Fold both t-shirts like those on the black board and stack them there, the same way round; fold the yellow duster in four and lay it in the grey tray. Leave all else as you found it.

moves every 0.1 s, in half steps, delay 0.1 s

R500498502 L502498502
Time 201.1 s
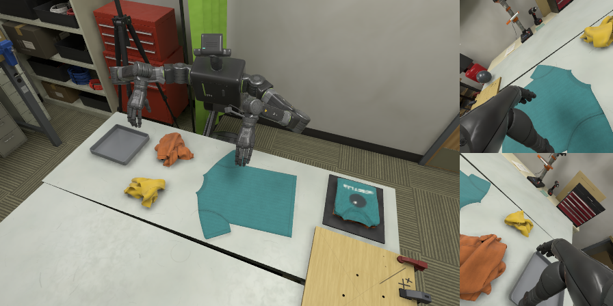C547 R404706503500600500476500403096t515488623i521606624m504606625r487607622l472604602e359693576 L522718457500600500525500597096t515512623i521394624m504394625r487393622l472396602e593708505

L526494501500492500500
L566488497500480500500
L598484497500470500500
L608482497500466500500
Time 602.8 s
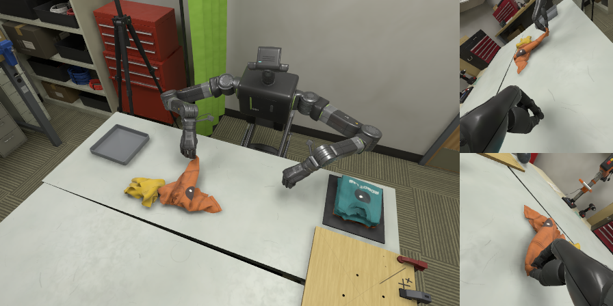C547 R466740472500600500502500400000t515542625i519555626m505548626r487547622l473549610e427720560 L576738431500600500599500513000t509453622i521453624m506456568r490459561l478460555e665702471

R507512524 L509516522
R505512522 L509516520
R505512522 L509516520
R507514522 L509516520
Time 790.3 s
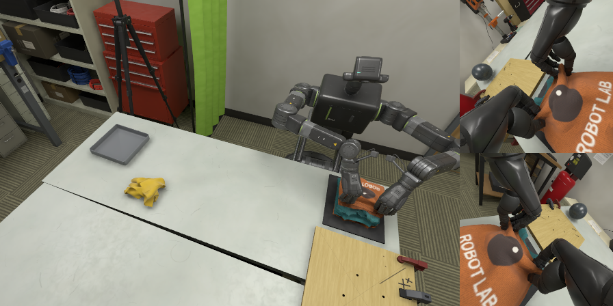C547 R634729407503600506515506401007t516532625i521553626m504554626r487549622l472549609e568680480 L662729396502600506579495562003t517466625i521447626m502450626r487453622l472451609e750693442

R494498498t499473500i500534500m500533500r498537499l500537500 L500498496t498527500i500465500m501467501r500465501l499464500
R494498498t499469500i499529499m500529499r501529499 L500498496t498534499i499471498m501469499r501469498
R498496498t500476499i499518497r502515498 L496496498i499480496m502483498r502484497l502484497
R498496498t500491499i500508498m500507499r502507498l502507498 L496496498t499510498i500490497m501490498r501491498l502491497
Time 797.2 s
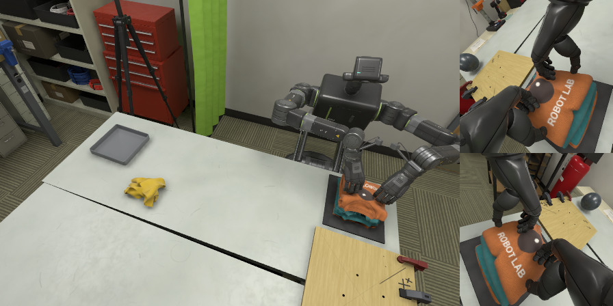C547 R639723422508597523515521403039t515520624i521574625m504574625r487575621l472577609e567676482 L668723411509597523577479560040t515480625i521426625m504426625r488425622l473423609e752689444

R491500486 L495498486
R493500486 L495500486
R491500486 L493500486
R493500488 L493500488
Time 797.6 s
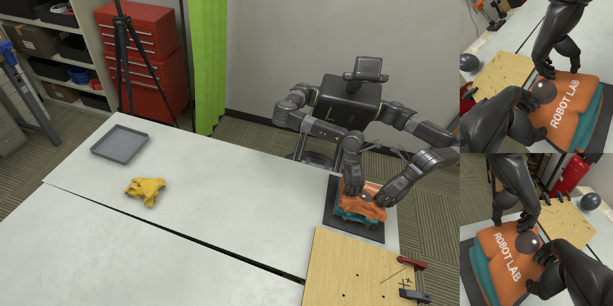C547 R638723418508597523515521403039t515520624i521574625m504574625r487575621l472577609e568677481 L667723407509597523577479560040t515480625i521426625m504426625r488425622l473423609e750690443

R494498492 L496498492
L498498498
hold
hold
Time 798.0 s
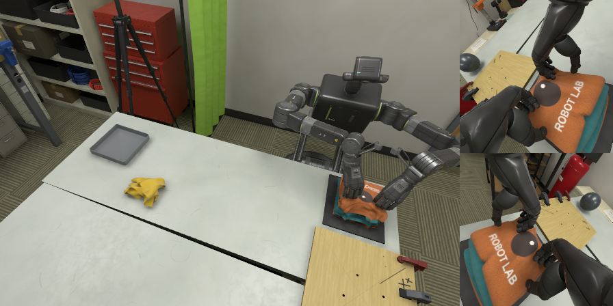C547 R637724416508597523515521403039t515520624i521574625m504574625r487575621l472577609e568678481 L666724405509597523577479560040t515480625i521426625m504426625r488425622l473423609e749690442

hold
R494500496 L498498496
R490500492 L496500490
R489500487 L495500484
R491500486 L495500484
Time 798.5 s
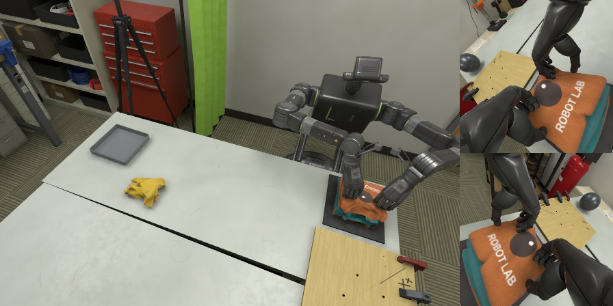C547 R636724415508597523515521403039t515520624i521574625m504574625r487575621l472577609e568678480 L666724404509597523578479560040t515480625i521426625m504426625r488425622l473423609e748690442

R491500486e506502496 L497500484
R491500488e506500496 L497500486
R491500488 L495500486e490498496
R491500488 L495498484e488494495
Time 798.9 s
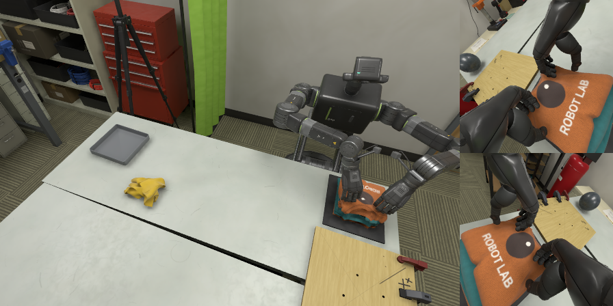C547 R635724412508597523515521403039t515520624i521574625m504574625r487575621l472577609e569679480 L665724400509597523577479560040t515480625i521426625m504426625r488425622l473423609e746690441

R489500487 L497500484
R489500487 L497502484
R491500486 L495502484
R491500486 L493500484
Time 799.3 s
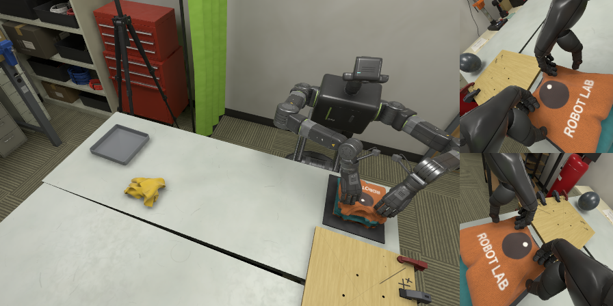C547 R633725409508597523515521403039t515520624i521574625m504574625r487575621l472577609e570679480 L664725397509597523577479560040t515480625i521426625m504426625r488425622l473423609e744690440

R491502486 L493500484
R489502485 L495500484
R491502486 L495500484i501500501
R491500486 L495500486
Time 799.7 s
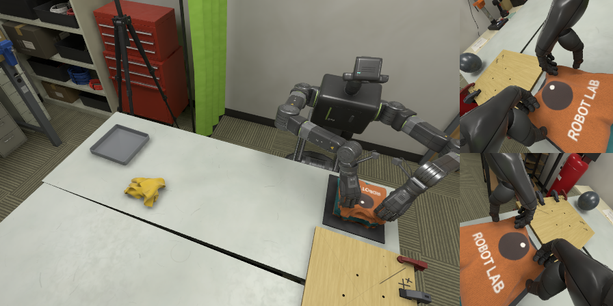C547 R631725406508597523515521403039t515520624i521574625m504574625r487575621l472577609e571680479 L663725393509597523577479560039t515480625i521426625m504426625r488425622l473423609e741690439

R491500486 L495500484
R489500485 L495500484
R491502486 L495502484i499500499
R491502486 L495502484
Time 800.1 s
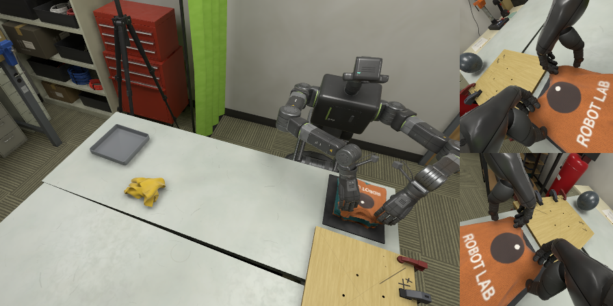C547 R629726402508597523515521404039t515520624i521574625m504574625r487575621l472577609e573682478 L662726390509597523577479560040t515481625i522426626m504426625r488425622l473423609e739690438

R491500486 L495500484
R491498486 L495498486
R493490490498500500500 L494490490498500500500
R494482492 L494480492496500500500
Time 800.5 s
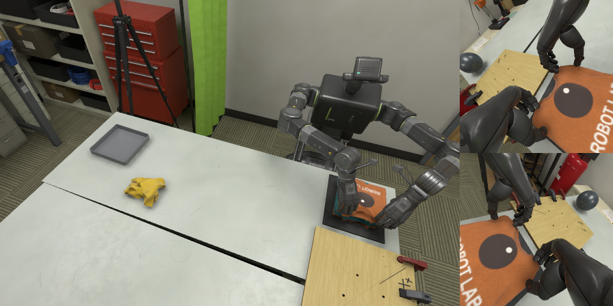C547 R627727399508597523515521404039t515520624i521574625m504574625r487575621l472577609e574683477 L661727386509597523577479560039t515481625i521426625m504426625r488425622l473423609e736691436

R494474494496500502500 L496472494496500502500
R496472494496500502500 L496472494496500502500
R496474494496500502500 L496474494496500502500
R498474496496500500500 L494474496496500502500
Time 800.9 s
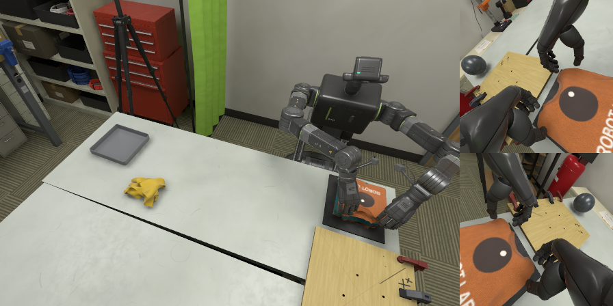C547 R626723397508597521515520403039t515520624i521574625m504574625r487575621l472577609e576681476 L661723384508597521578481560039t515481625i521426625m504426625r488425622l473423609e734689436

R500470510492500502500e494480506 L500470508494500502500
R505464524490500504500 L507466524490500504500e527486511
R510462535488500505500 L512462535486500503500
R512462537488500505500 L512460537486500505500
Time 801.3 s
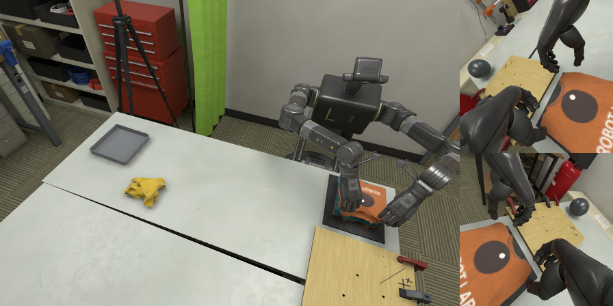C547 R627718398506598517515516402039t515520624i521574625m504574625r487575621l472577609e574677478 L660718384506598517578485561039t515481625i521426625m504426625r488425622l473423609e736687437

R510466535488500505500 L510464533488500505500
R507468530488500503500 L509466530490500506500
R505478520492500502500 L505478520
R502488510 L502488510496500500500
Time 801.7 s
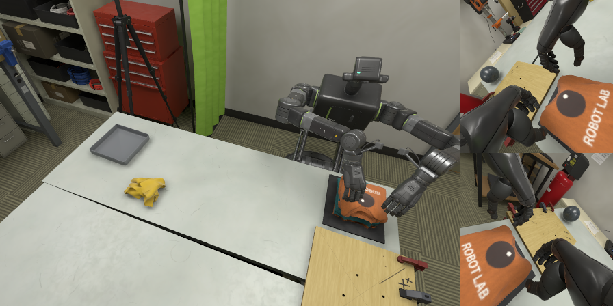C547 R629711404503600508515508401039t515520624i521574625m504574625r487575621l472577609e570672482 L663711390503600508578493562039t515481625i521426625m504426625r488425622l473423609e744685440

hold
R500498502 L500498502500500500500
hold
hold
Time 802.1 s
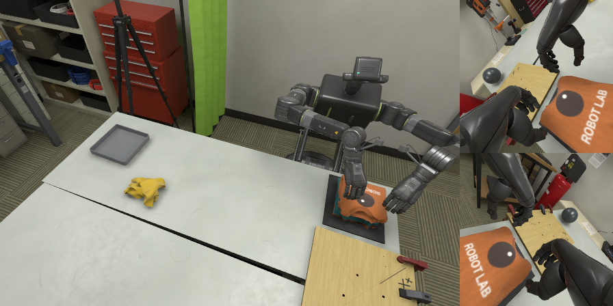C547 R629710404502600507514506401039t515520624i521574625m504574625r487575621l472577609e570671482 L663710391503600506578494562039t515481625i521426625m504426625r488425622l473423609e745685441

hold
R500496504
L498498502
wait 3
R476502507498492500500
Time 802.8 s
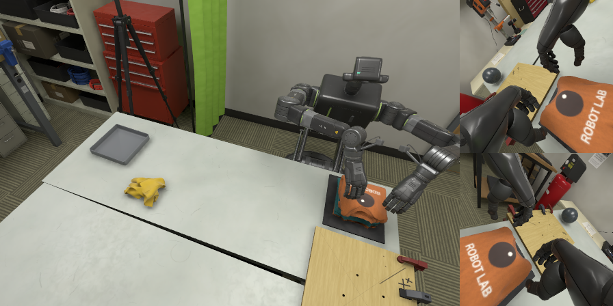C547 R630710405502600507514506401039t515520624i521574625m504574625r487575621l472577609e570671482 L663710391502600507578494562039t515481625i521426625m504426625r488425622l473423609e745685441

R451508514496482502500
R435512517494478502500
R437510517494478500500e445520527
R437510515496478500500
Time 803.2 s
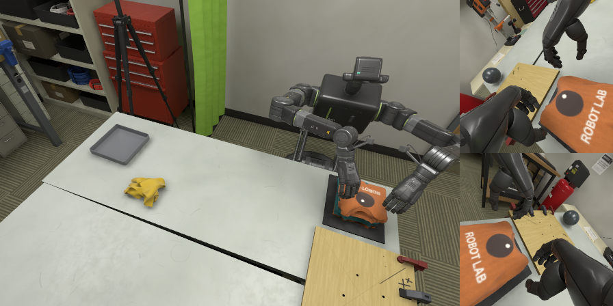C547 R622711406501600505523504403039t515520624i521574625m504574625r487575621l472577609e562674485 L663710391502600507578494562039t515481625i521426625m504426625r488425622l473423609e745685441

R437510515496478502500
R439512515496478502500
R439512515496480500500
R443524513496480500500
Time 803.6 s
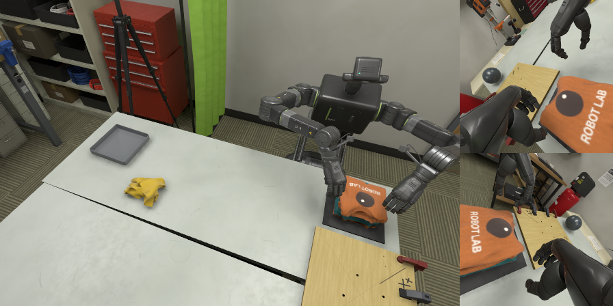C547 R610714409500600501538501407039t515520624i521574625m504574625r487575621l472577609e553678491 L663710391502600507578494562039t515481625i521426625m504426625r488425622l473423609e745685441

R451536510498482500500
R458546508500484500500
R460546506500486500500e479530515
R460546506500486500500
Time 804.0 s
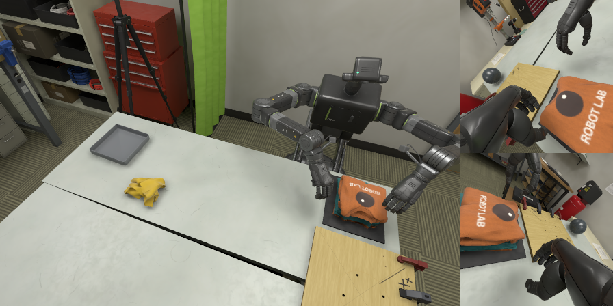C547 R601720411500600500549500413039t515520624i521574625m504574625r487575621l472577609e546685496 L663710391502600507578494562039t515481625i521426625m504426625r488425622l473423609e745685441

R458546506500486500500
R460546508500484500500
R458546508500484500500
R462546508500484500500
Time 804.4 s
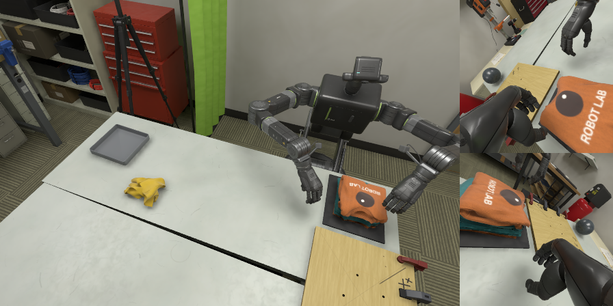C547 R592730412500600500558500418039t515520624i521574625m504574625r487575621l472577609e542692499 L663710391502600507578494562039t515481625i521426625m504426625r488425622l473423609e745685441

R462544506500486500500
R476528505
hold
hold
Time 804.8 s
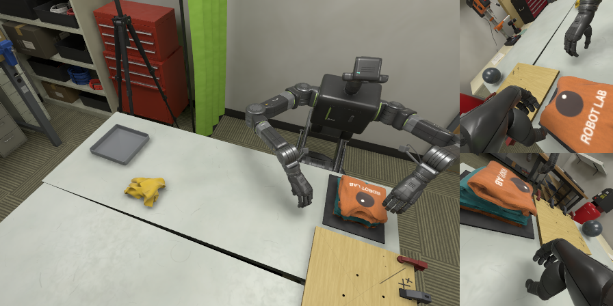C547 R585738413500600500565500424039t515520624i521574625m504574625r487575621l472577609e540698501 L663710391502600507578494562039t515481625i521426625m504426625r488425622l473423609e745685441

R500498502500500500500
R500498502
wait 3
R502496500
hold
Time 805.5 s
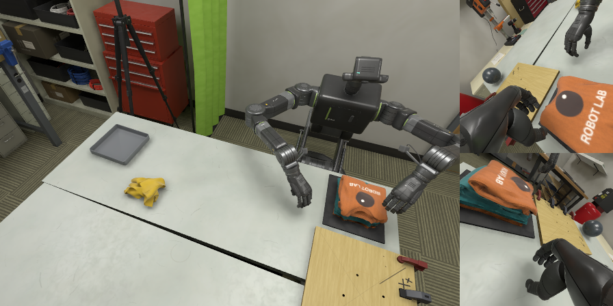C547 R585738413500600500565500424039t515520624i521574625m504574625r487575621l472577609e539698502 L663710391502600507578494562039t515481625i521426625m504426625r488425622l473423609e745685441

R500498500
hold
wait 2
R520480509500506500500 L503500514
R539462518500514500500 L507502526498500500500
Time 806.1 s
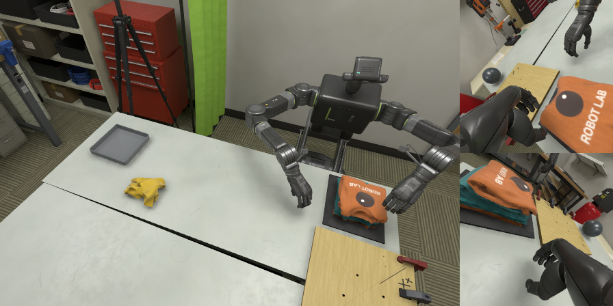C547 R585738412500600500565500424039t515520624i521574625m504574625r487575621l472577609e540698501 L663710391502600507578494562039t515481625i521426625m504426625r488425622l473423609e745685441

R553450523500518500500e504460498 L510502535
R553450523500518500500 L508500536498500502500
R553452521500518500500 L508502534498500502500
R551454519500518500500 L506504532
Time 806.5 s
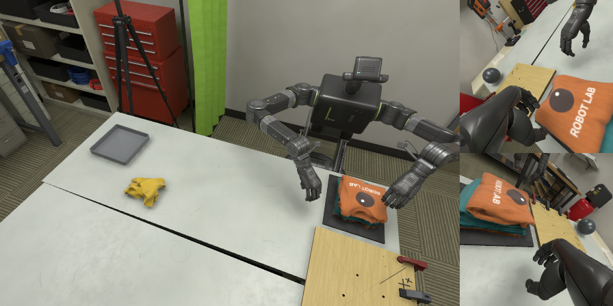C547 R595729416500600500555500417039t515520624i521574625m504574625r487575621l472577609e540691501 L665711398502600505578495562039t515481625i521426625m504426625r488425622l473423609e749686443

R551454521500518500500 L508504532498500500500
R553452521500518500500 L508502534
R553450523500518500500 L508502534498500500500
R553454521500518500500 L506502534
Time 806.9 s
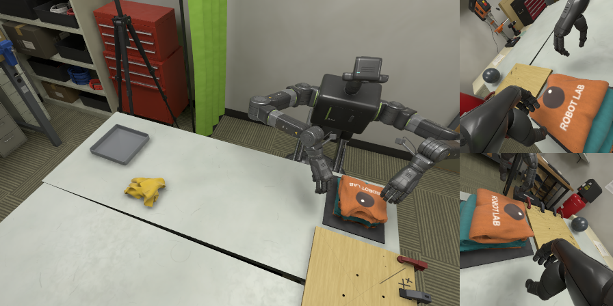C547 R606721419500600500544500410039t515520624i521574625m504574625r487575621l472577609e543685500 L667712404501600504578496562039t515481625i521426625m504426625r488425622l473423609e753687445

R555470521500518500500 L506504532e519498513
R559488523502516500500e527472481 L506506532500500500500
R561498525502514500500e529476479 L507506530
R563498525502514500500e533476478 L505506530
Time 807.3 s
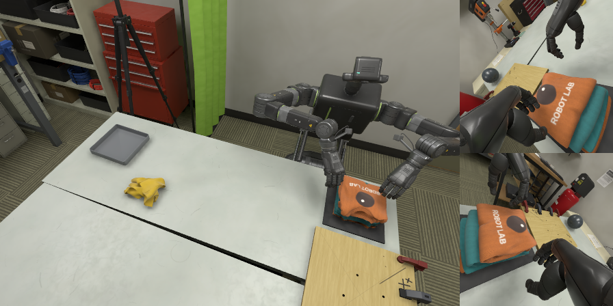C547 R617716423500600501534501406039t515520624i521574625m504574625r487575621l472577609e547678496 L668713410501600503578497562039t515481625i521426625m504426625r488425622l473423609e757687448

R563498525502514498500e535480476 L505508530
R563498525502514498500e537480476 L505506530
R561500525502514500500e541480474 L504506532
R563500525502514500500 L504506532
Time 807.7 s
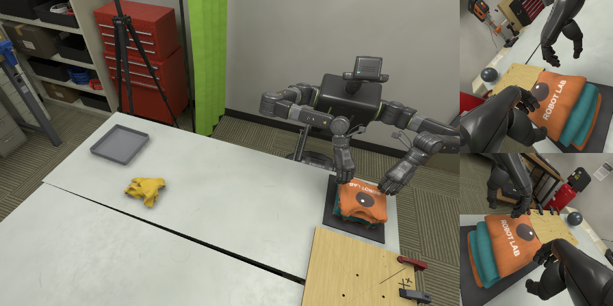C547 R629716428501600502525502403039t515520624i521574625m504574625r487575621l472577609e554673492 L669715415501600503578497562039t515481625i521426625m504426625r488425622l473423609e760687450

R561498523502514500500 L505508530
R557496523500514498500 L505504528
R537498518 L503502520
R515498511500504500500
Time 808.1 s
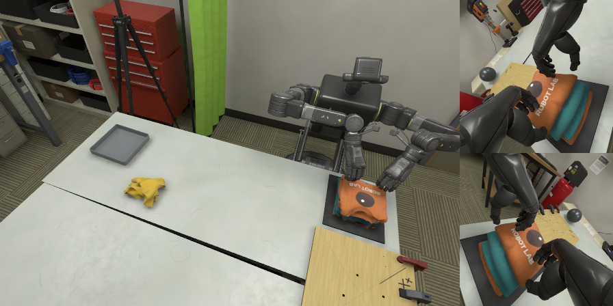C547 R641716432501600503515503401039t515520624i521574625m504574625r487575621l472577609e563670487 L671717421501600503578497562039t515481625i521426625m504426625r488425622l473423609e762688452

R500498502
hold
hold
hold
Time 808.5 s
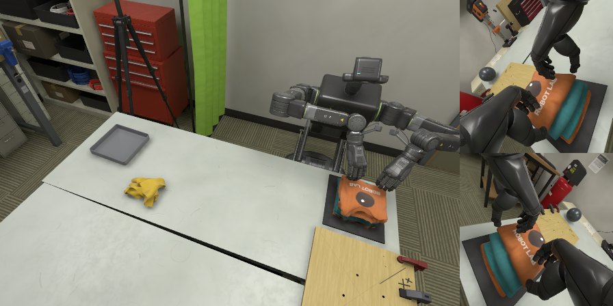C547 R642716432501600503514503401039t515520624i521574625m504574625r487575621l472577609e564669486 L671717421501600503578497562039t515481625i521426625m504426625r488425622l473423609e763689452

R500508504 L498506504
R498518504 L498516504
R498524502 L498524504
R498522500 L500524502
R500522502 L500522502
